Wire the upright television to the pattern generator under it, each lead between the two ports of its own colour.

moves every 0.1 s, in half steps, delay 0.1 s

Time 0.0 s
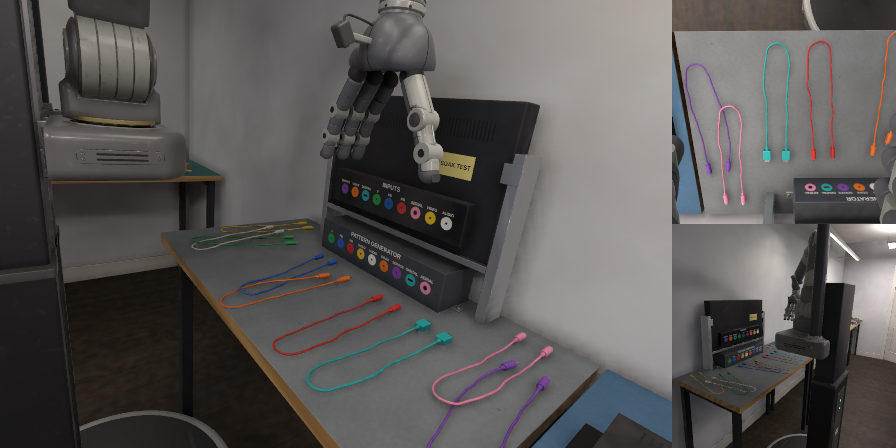C517 R517512377500600500443500582152t500408676i530590678m500590678r470590678e429398389

hold
Ri500503499r500503499
Ri500513494r500513494
Ri500520490r500520490
Ri500528483r500528483
Ri500522485r500522485
Ri500512491r500512491
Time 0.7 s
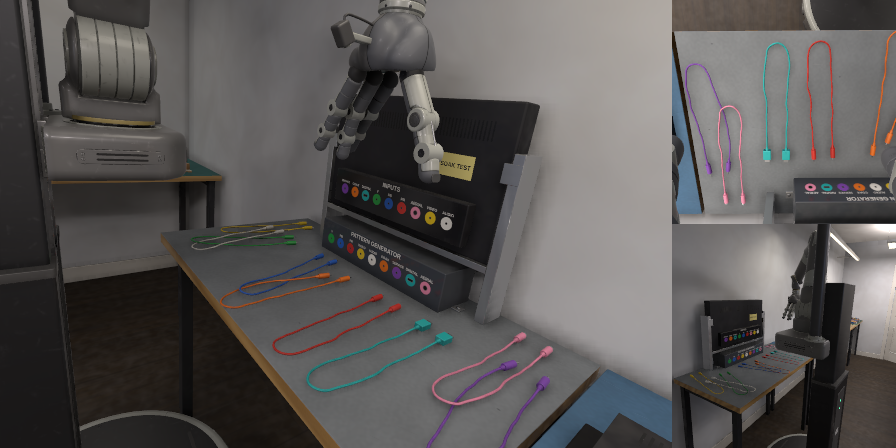C517 R517512377500600500443500582152t500407676i530619662m500590678r470619662e429398389

Ri500506495r500506495
Ri500503497r500503497
Rt500501500m500499500
R500498500t500509500m500491500
R500496500t500512500m500488500
Rt500511499m500489499
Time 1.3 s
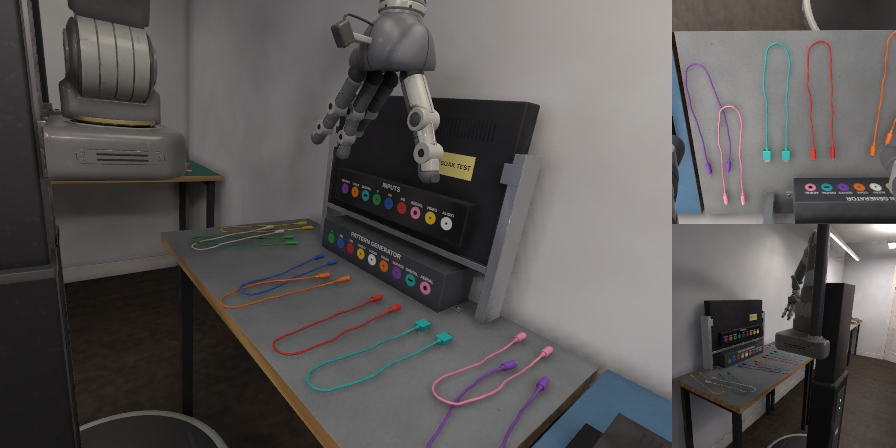C517 R517512377500600500443500582148t500413677i530621660m500584679r470621660e429398389

Rt500509499m500490499
Rt500507500m500489500
Rt500507500m500488500
Rt500507500m500488500
Rt500507500m500488500
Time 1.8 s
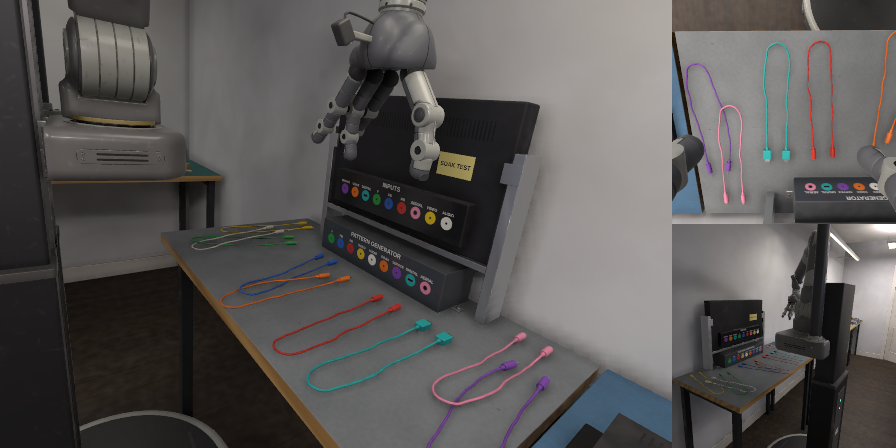C517 R517512377500600500443500582120t500425676i530621660m500568678r470621660e429398389

Rt500508500m500488500
Rt500508499m500488500
Rt500509500m500488498 B500500499
Rt500509500m500488492 B500500495
Rt500510500m500488487 B500500488
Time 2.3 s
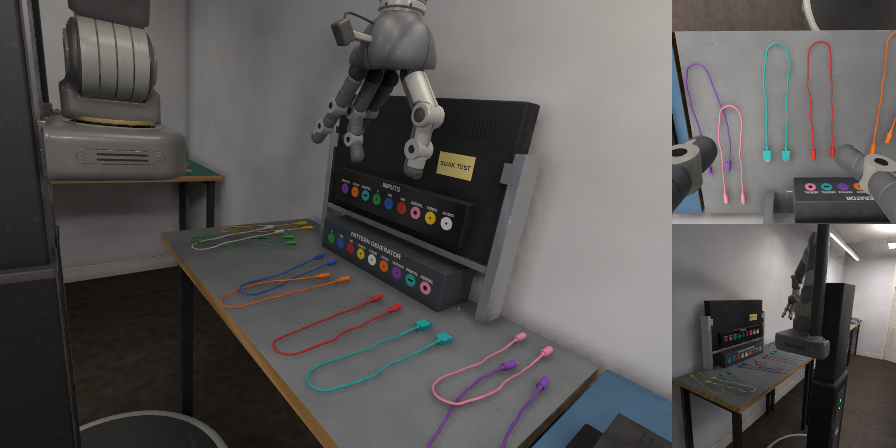C517 R517512377500600500443500582087t500437676i530621660m500547677r470621660e429398389

Rt500510500m500488485 B500500480
R499500498t500510500m500489490 B500500473
Rt500509498m500489495 B500500466
Rt500511490m500491498 B500500460
Rt500512486m500489499 B500500454
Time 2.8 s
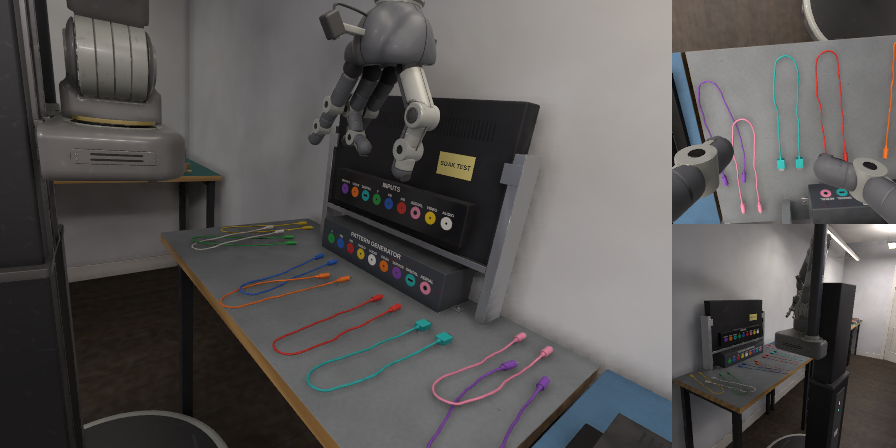C517 R514512367500600500450500587058t500449676i530621660m500530661r470621660e428398386

Rt500512484m500495499 B500500448
R499500498t500511489m500495500 B500500443
Rt500508494 B500500438
Rt500507499 B500500433
Rt500505501 B500500429
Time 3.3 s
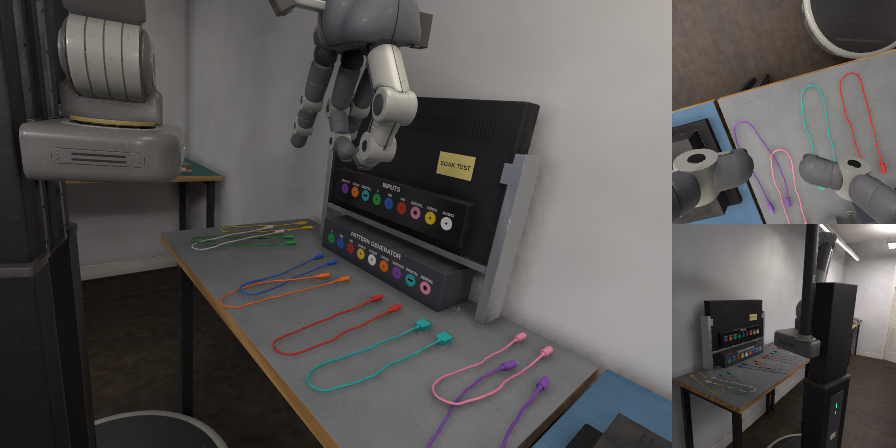C517 R504512342500600500469500595030t500467657i530621660m500520660r470621660e424398379

Rt500506501 B500500426
Rt500506500 B500500423
Rt500505500 B500500421
Rt500505500 B500500419
Rt500501499i500503497m500496498r500503497 B500500418
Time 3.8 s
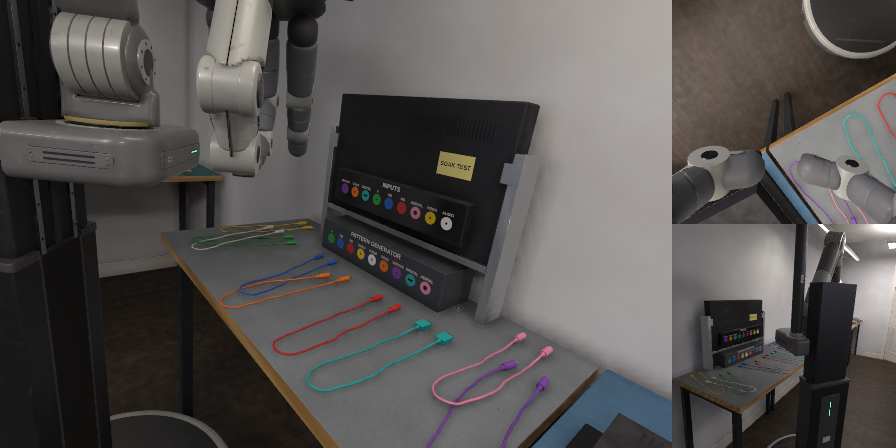C517 R479512310500600500501500600021t500475658i530621660m500520660r470621660e413398369

Rt500501500m500499500 B500500418
Rt500502499m500496499 B500500418
Rt500502500i500505496m500502501r500505496 B500500419
Ri500503497r500503497 B500500420
Ri500504496r500504496 B500500422
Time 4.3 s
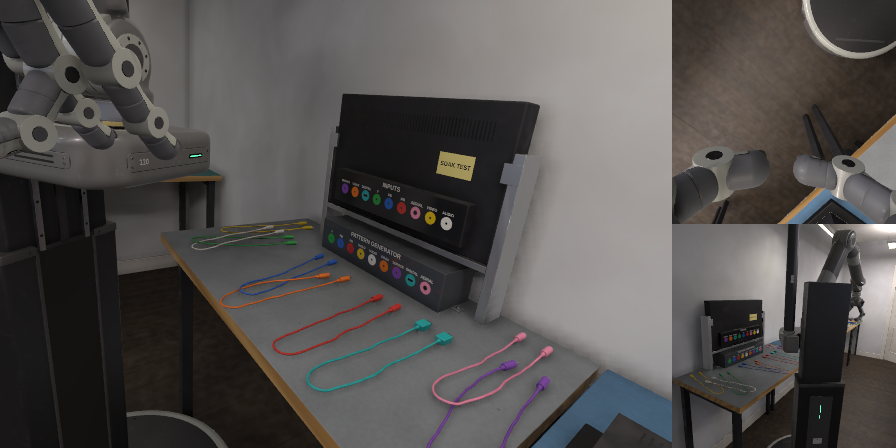C517 R445512287500600500532500595016t500478657i530622659m500518659r470622659e401398364

Ri500502498r500502498 B500500425
B500500428
B500500431
B500500436
B500500441
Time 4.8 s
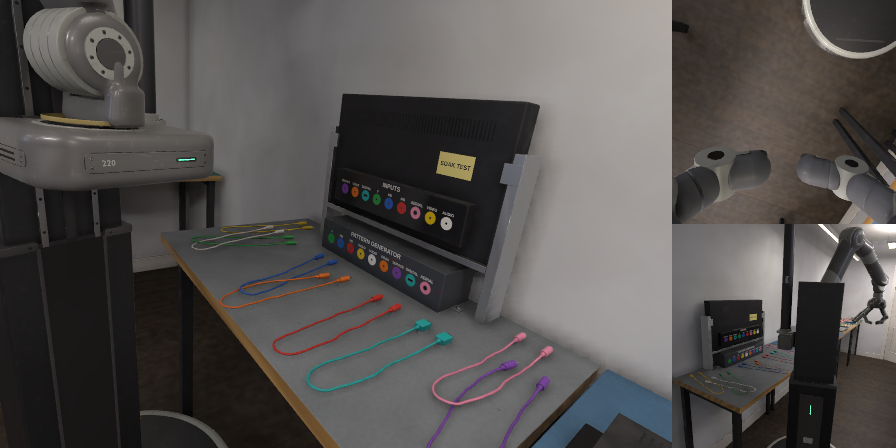C517 R411512277500600500557500582017t500478658i530625657m500519660r470625657e391398363

B500500447
B500500452
B500500458
B500500464
B500500471
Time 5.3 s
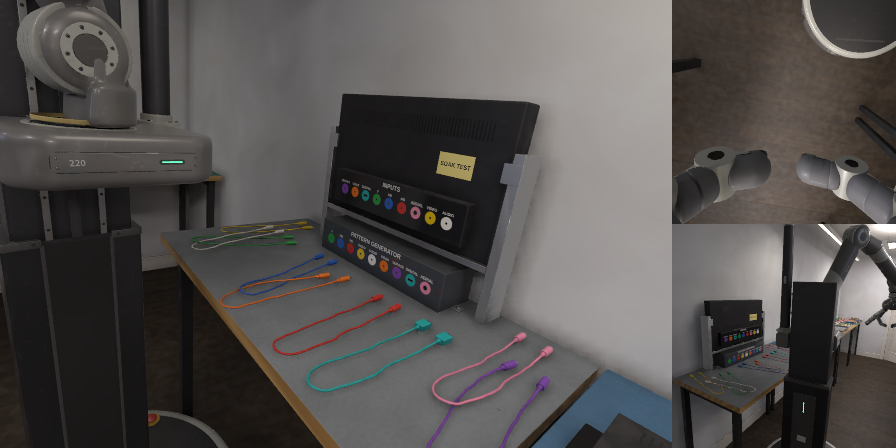C517 R387512276500600500571500570017t500478658i530625657m500519660r470625657e383398364

R502500499 B500500479
B500500486
R503500501 B500500492
B504500497
B516500500
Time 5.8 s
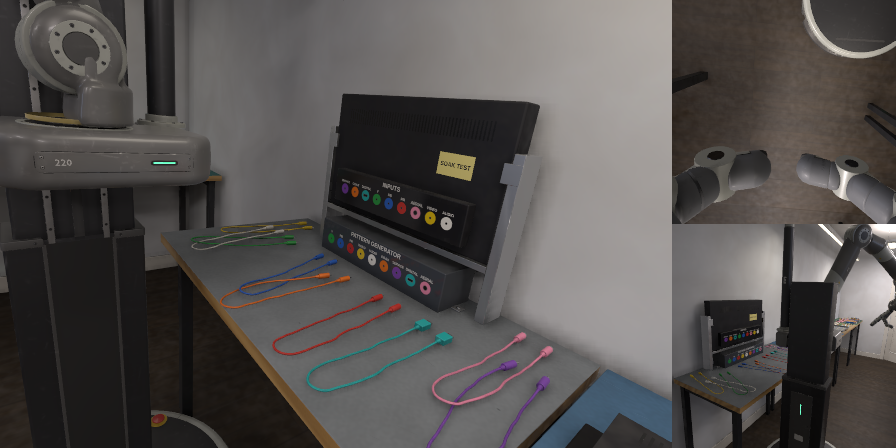C517 R379512276500600500576500565017t500478658i530625657m500519660r470625657e382398364

B531500501
B544500501
B550500501
B548500501
B539500501
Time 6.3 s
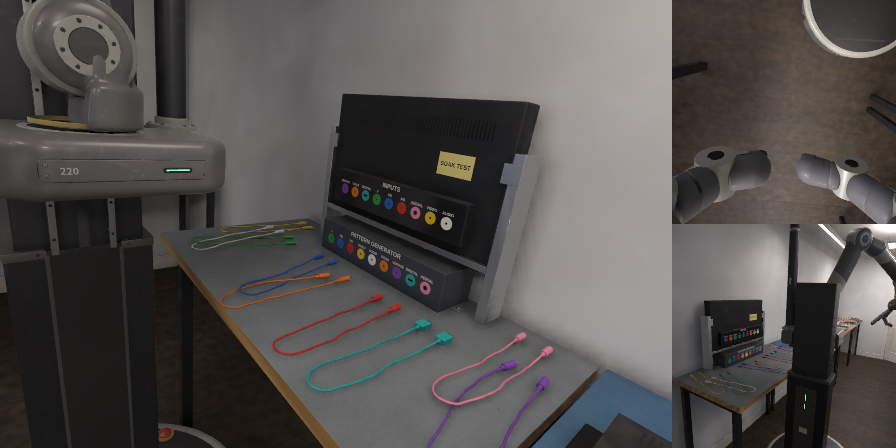C517 R391512262500600500575500566017t500478658i530625657m500519660r470625657e394398351

B526500501
hold
B501500504
B499500512
B499500520
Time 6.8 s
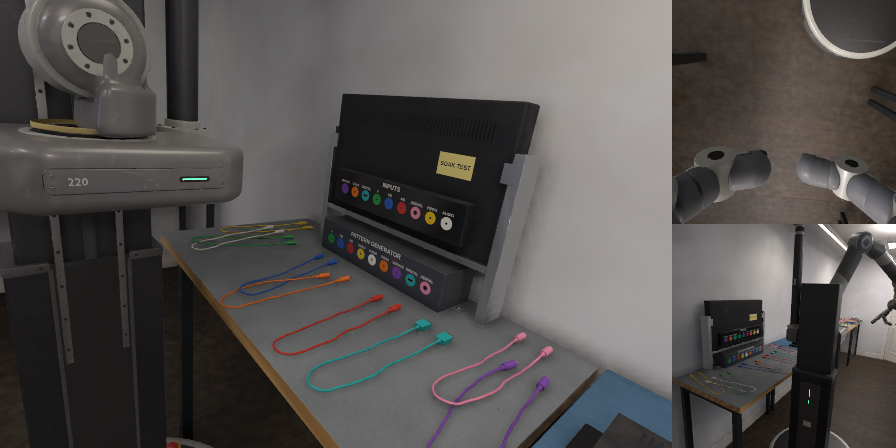C517 R400512253500600500575500566017t500478658i530625657m500519660r470625657e402398341

R505500497 B500500528
B500500536
B500500543
R502500499 B500500549
B500500554
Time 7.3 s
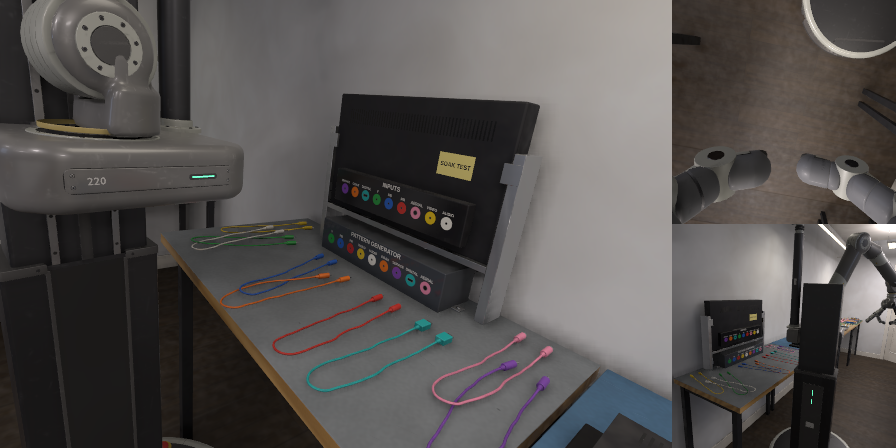C517 R417512253500600500565500576017t500478658i530625657m500519660r470625657e408398341

R503500501 B500500560
B500500565
B500500570
B500500574
B500500577
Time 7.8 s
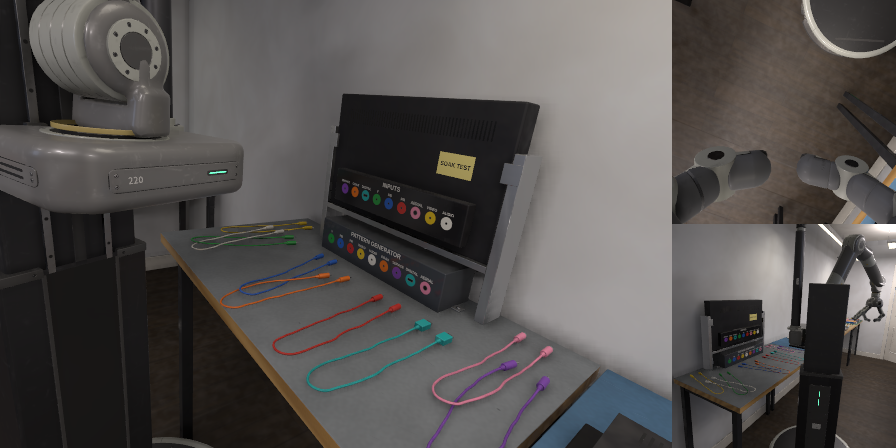C517 R445512257500600500547500588017t500478658i530625657m500519660r470625657e416398341

B500500579
B500500581
B500500581
B500500581
B500500581
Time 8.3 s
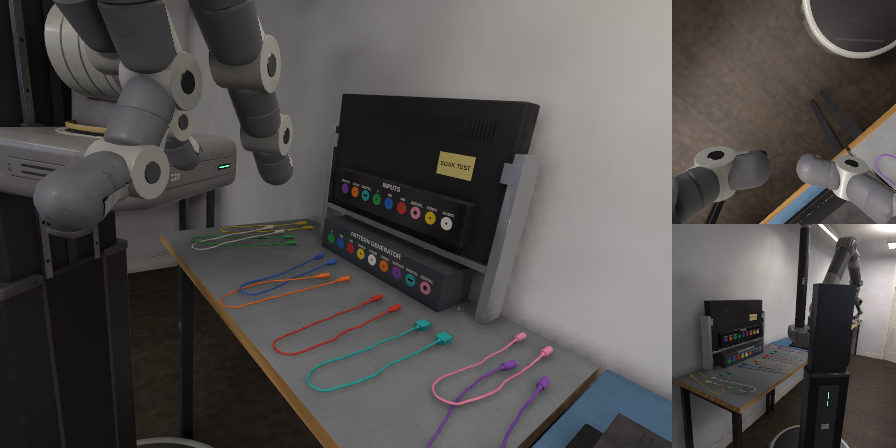C517 R484512276500600500515500599017t500478658i530625657m500519660r470625657e430398345

B500500579
B500500576
B500500573
B500500570
B500500566
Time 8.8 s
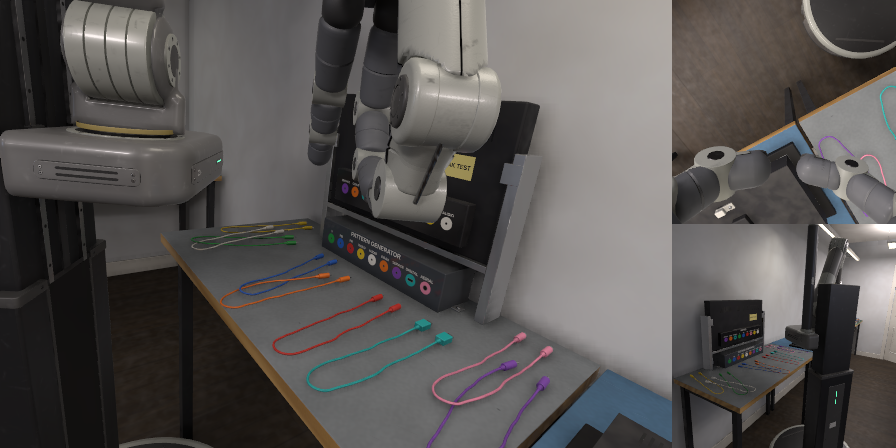C517 R509512299500600500488500599017t500478658i530625657m500519660r470625657e438398351

B500500560
B500500554
B500500548
B500500542
B500500535
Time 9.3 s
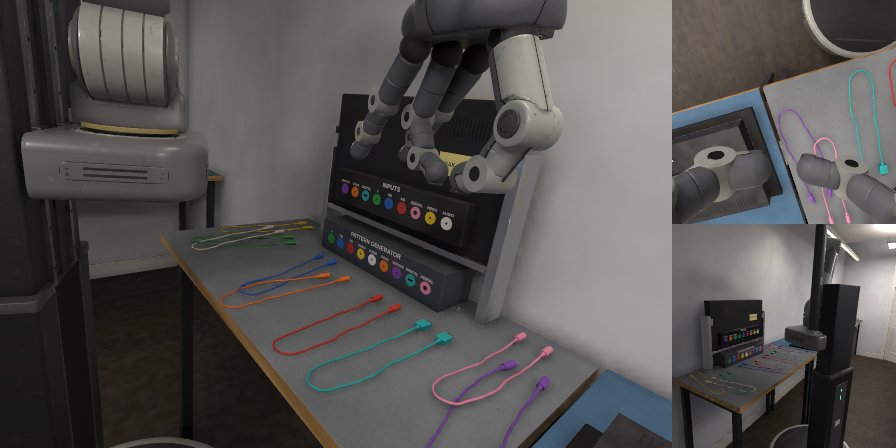C517 R526512325500600500465500594017t500478658i530625657m500519660r470625657e445398358

R499500498 B500500527
B500500519
B500500512
R499500498
hold
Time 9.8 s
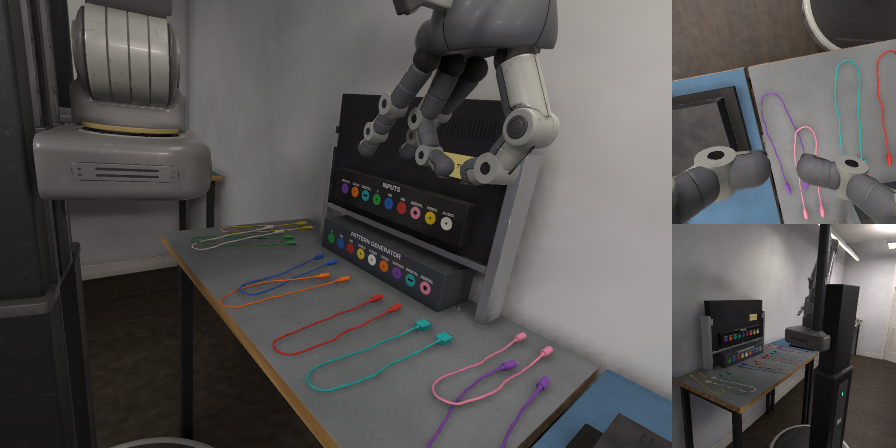C517 R530512334500600500457500590017t500478658i530625657m500519660r470625657e446398361

hold
hold
R502502503t500499500m500501500
R505518518502498499500t500497500m500503500
R509538536503496498500
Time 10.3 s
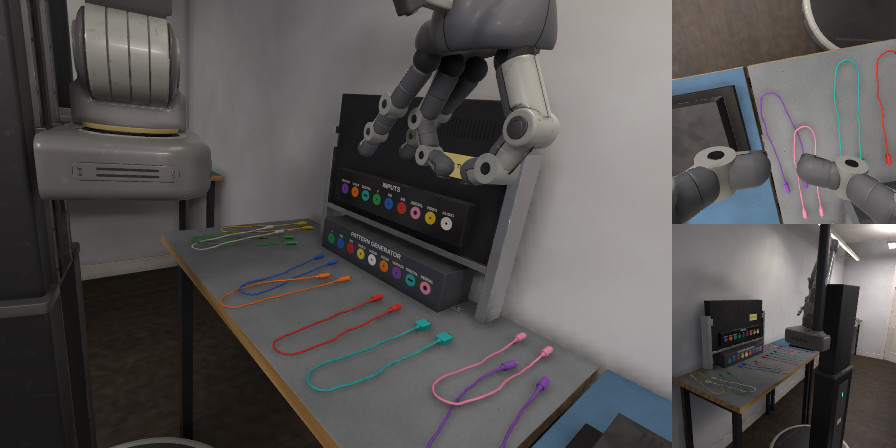C517 R530512335500600500457500591018t500478658i530625657m500520660r470625657e446398360

R514554554504494495500
R518564565506494494500
R518568570506492494500
R519570572506492494500
R519570572508492493500
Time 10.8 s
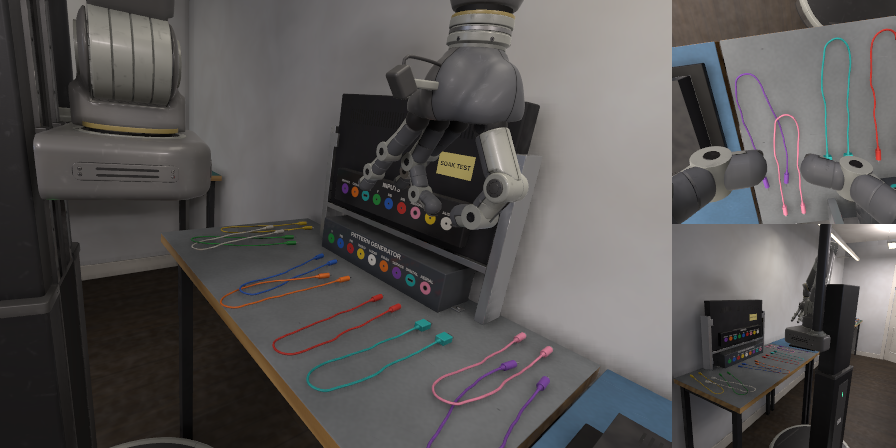C517 R535529351504600505452497588023t500476658i530625657m500522660r470625657e454402356

R519570572509492495500
R520570569509492495500
R520570569508494493500
R518570570508494493500
R519570572508492493500
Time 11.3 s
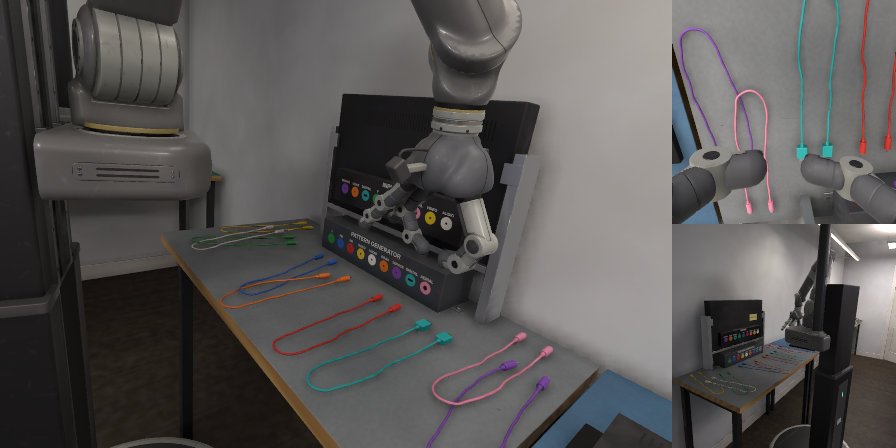C517 R540547369507599512447493584023t500476658i530625657m500522660r470625657e466409351

R520570569506492494500
R518570570507492496500
R518570570509492495500
R520570569508494493500
R519568567506494494500
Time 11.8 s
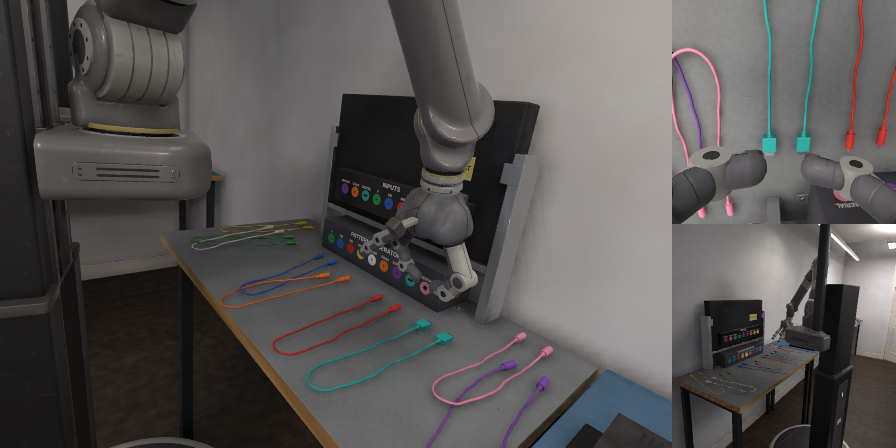C517 R546569391510597520440490579023t500476658i530625657m500522660r470625657e487423352

R518564565506492494500
R516552553506494494500
R511538537505496497500
R506520519
hold
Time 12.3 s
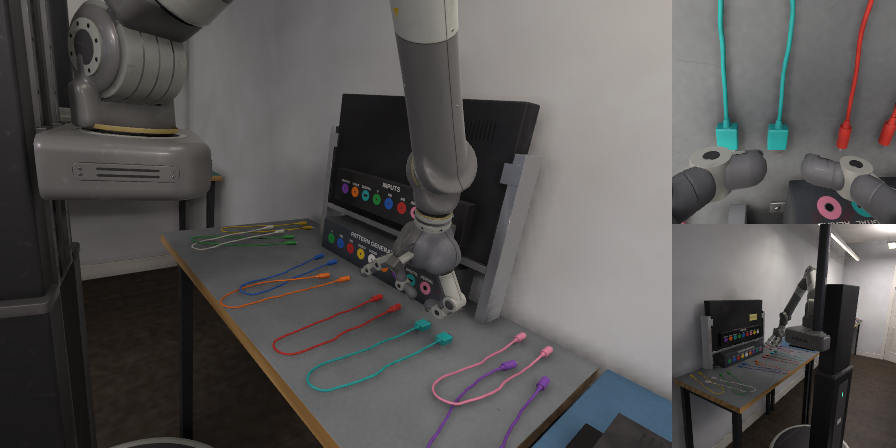C517 R550583405511596525435488575023t500476658i530625657m500522660r470625657e498433356

hold
hold
R500510500497508504500t500503500m500497500
R498522501493516508500t500504499i500498502m500495498r500498502
R498532501491520512500t500503500i500500501m500498500r500500501
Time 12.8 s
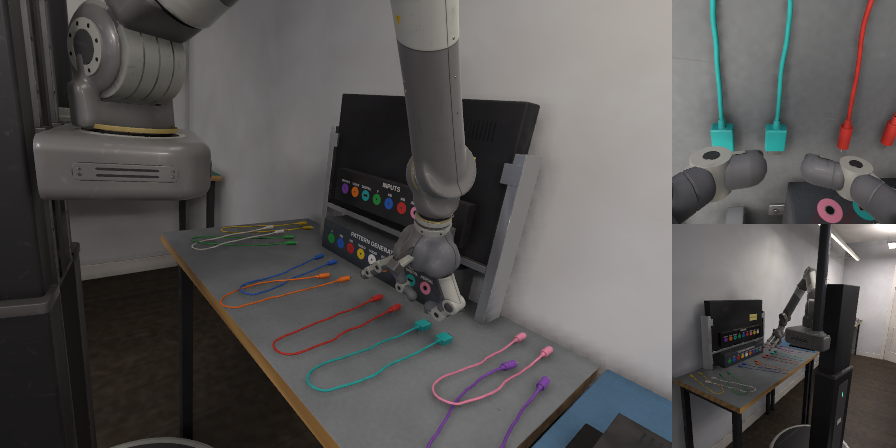C517 R550585405511596524439487578021t500477658i530625657m500521660r470625657e501434360

R499538498490520515500t500503499i500498502m500495498r500498502
R498540497491516512500t500499501i500500499m500501501r500500499
R499538498494510506500t500502499i500499501m500495498r500499501
R498530501t500499500i500503497m500502501r500503497
R498520501
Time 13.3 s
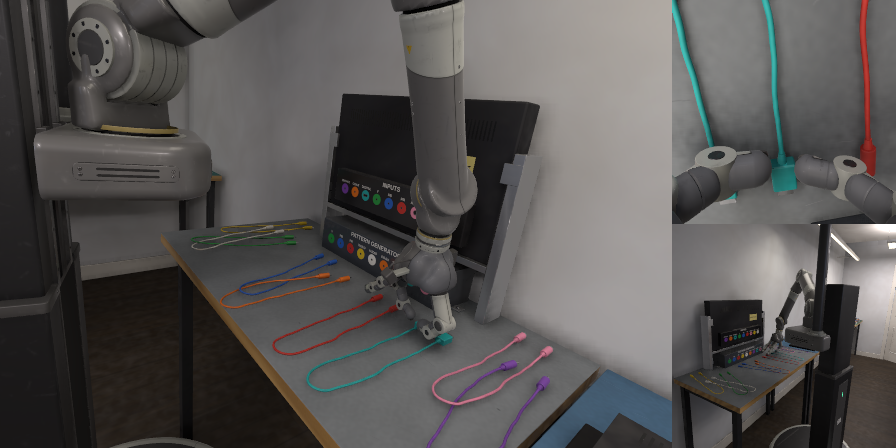C517 R549595405504599516452488587014t500479657i530621660m500517659r470621660e507441369

R500510500t500499501i500503497r500503497
Ri500503497r500503497
hold
Ri500504496r500504496
Rt500504501i500503497m500496500r500503497
Rt500505501
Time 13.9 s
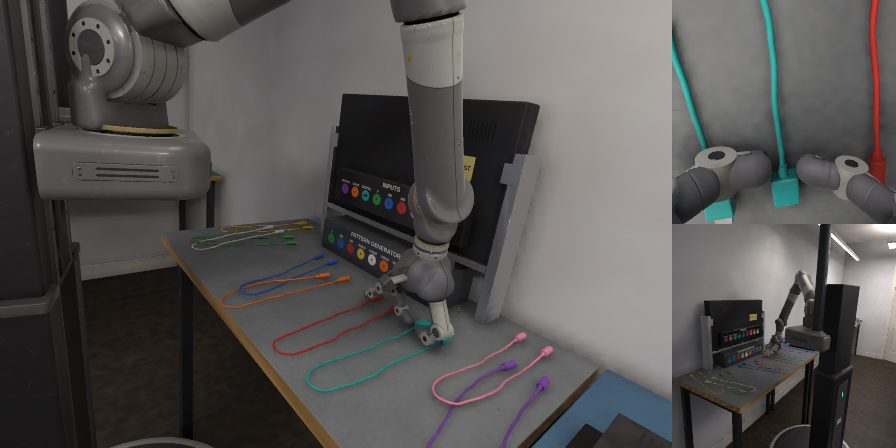C517 R549597405505599516452488587016t500479657i530622659m500519660r470622659e507441370

Rm500495500
R498502501t500504500m500495500
Rt500503500m500495500
Rt500503500m500495500
R498502501501500502500t500504500m500495500
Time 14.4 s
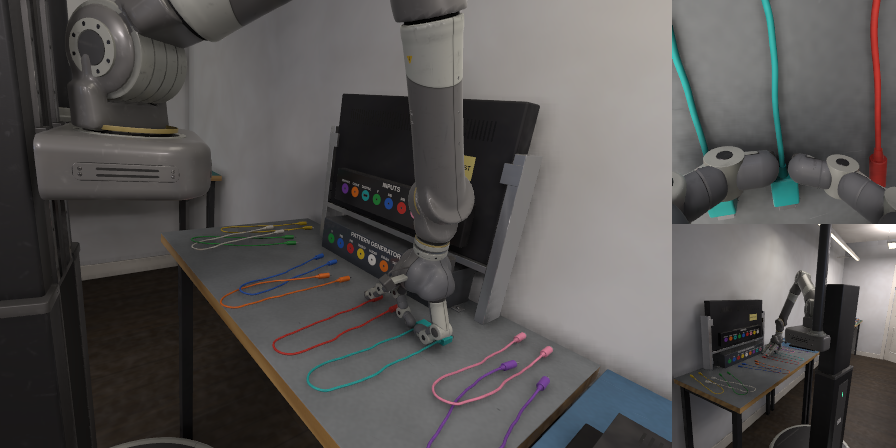C517 R549597405505599516452488587004t500485658i530621660m500512660r470621660e507441370

Rt500504500m500495500
Rt500504500m500495500
Rt500502498i500503497m500495497r500503497
Rt500503498i500502499m500494497r500502499
Ri500501499r500501499
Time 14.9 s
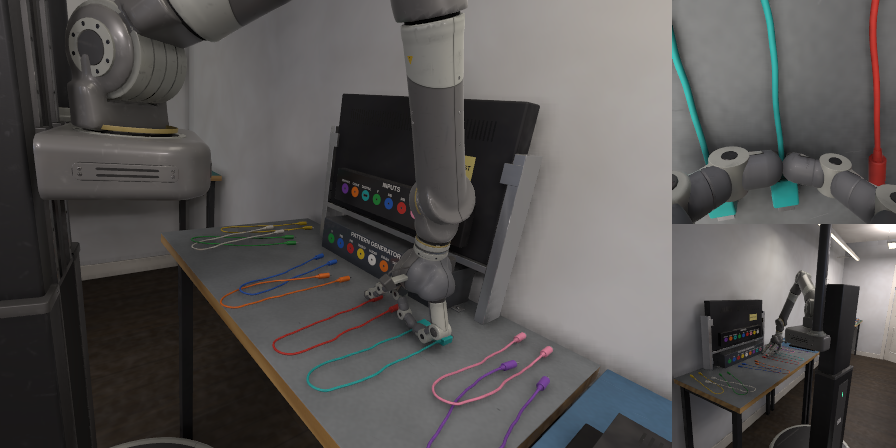C517 R549597405504599516452488587000t500487658i530621660m500508660r470621660e508441369

hold
Ri500498502r500498502
R500498500
R498488501
R495474496i500499500r500499500
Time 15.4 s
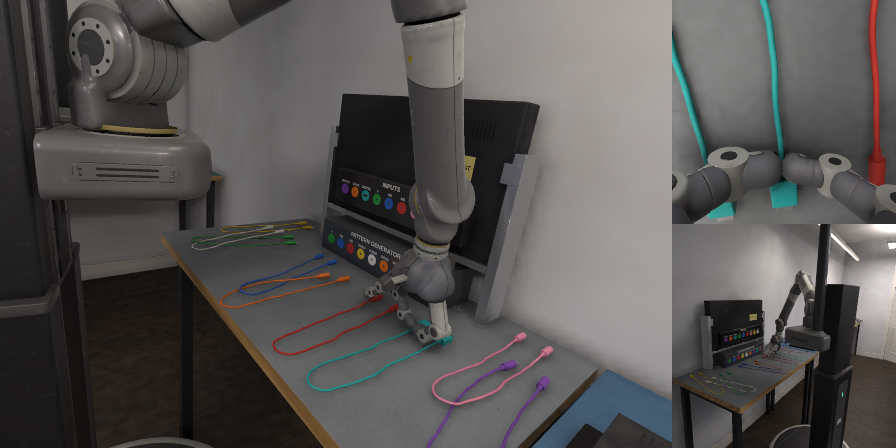C517 R549597405504599516452488587000t500487658i530621661m500508660r470621661e507441369

R482462485
R470456475
R475454480i500503498r500503498
R488456491
R495474498
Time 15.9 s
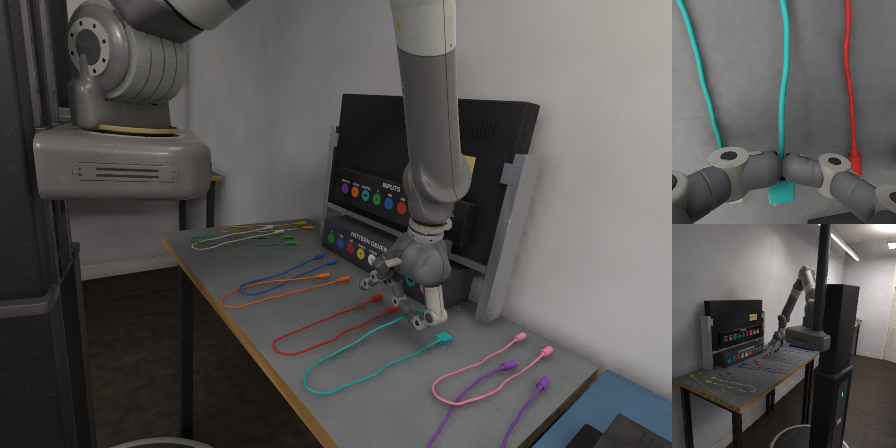C517 R544586401504599516452488587000t500487658i530616665m500508660r470616665e499430365

hold
R500500500
hold
R499498503i500501499r500501499
R493486520502496499500
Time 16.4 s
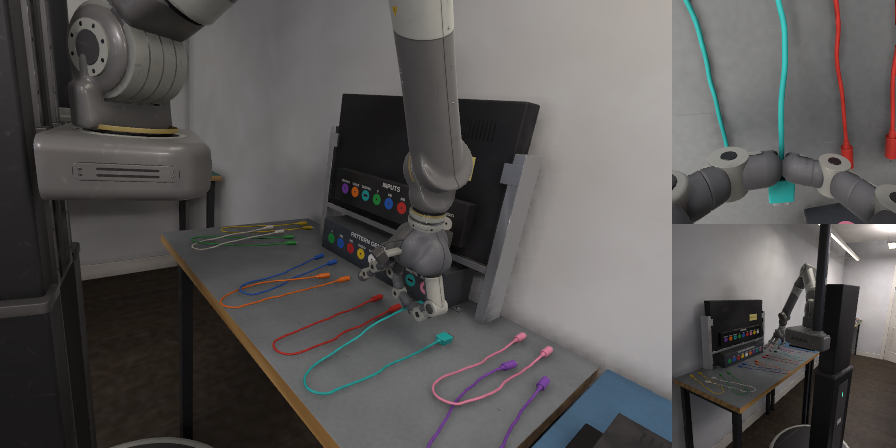C517 R544584401504599516452488587000t500487658i530618663m500508660r470618663e498430365

R486474540501492497500
R476468559502490495500
R471470576503486496500
R469492581504484495500
R473518579504486495500
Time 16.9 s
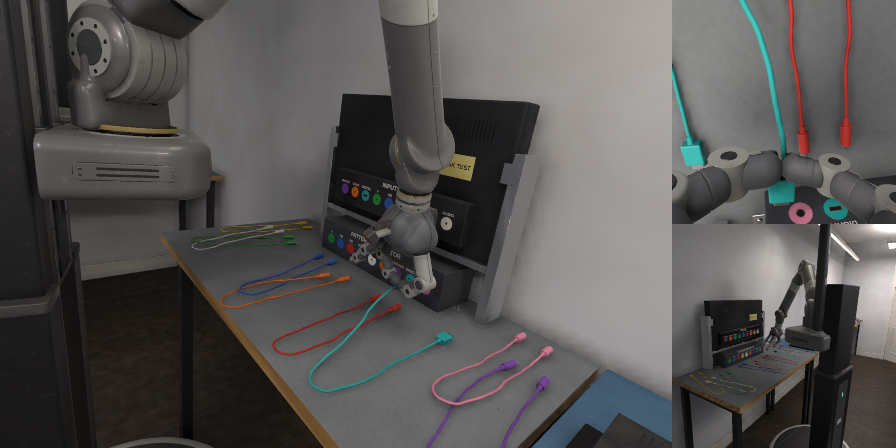C517 R539577413505598518445488582000t500487658i530616665m500508660r470616665e495424371

R488534566503490498500
R507540551502494499500
R521540534
R522532522
R513516511
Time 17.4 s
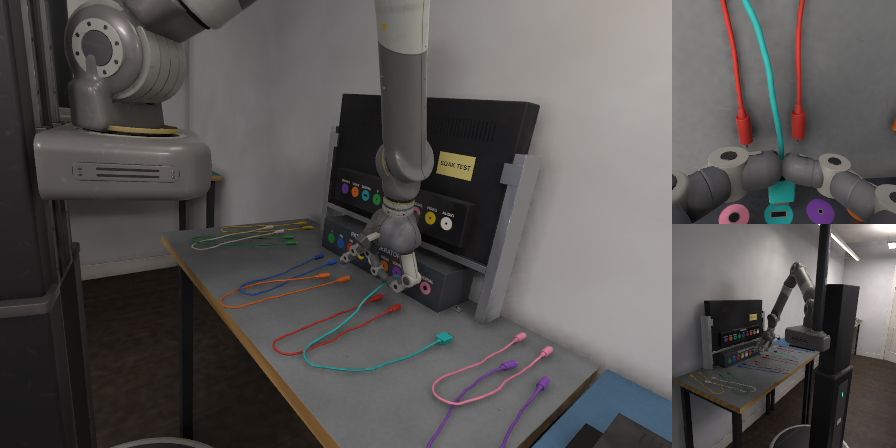C517 R539587430506598521438487577000t500487658i530616665m500508660r470616665e503432384

R504504503
hold
hold
hold
R514500508497500499500
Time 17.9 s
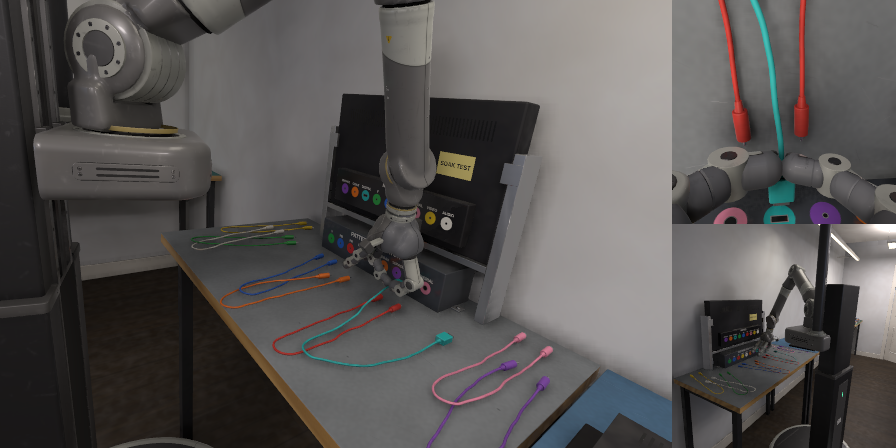C517 R540588431506598521438487577000t500487658i530616665m500508660r470616665e504433384

R524498519496500497500
R522500520496500497500
R513500511
R511500508
R510500506
